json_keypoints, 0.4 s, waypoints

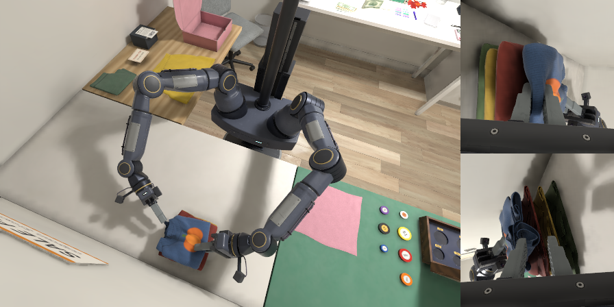R 701 -152 69, 47 82 -32, -16 -28 -95, 27. L 736 19 94, 37 -79 -49, 2 -52 85, 14. Base. Camera 770 96 864, -47 -14 -87, -39 92 6
{"right": {"points": [644.2, -250.6, 107.8, 704.4, -145.5, 91.5, 697.0, -158.6, 46.9]}, "left": {"points": [691.9, 113.8, 152.5, 736.4, 10.2, 108.0, 735.9, 27.8, 79.3]}, "base": [0.0, 0.0, 0.000]}

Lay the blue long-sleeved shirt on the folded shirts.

{"right": {"points": [654.3, -232.7, 101.2, 714.8, -127.4, 86.6, 707.8, -140.1, 41.9]}, "left": {"points": [691.9, 113.9, 152.5, 736.3, 11.8, 105.5, 735.8, 26.9, 81.1]}, "base": [0.1, 0.0, 0.000]}
